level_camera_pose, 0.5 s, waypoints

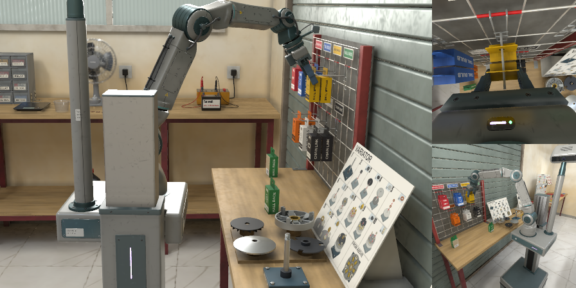R 328 247 1905, 50 87 3, 7 0 -100, 53. Base. Camera 674, 0 24 97, 100 -1 0
R582562726550587503507500400053 B500500500

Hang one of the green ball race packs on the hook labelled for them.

R582562726550587504507501400086
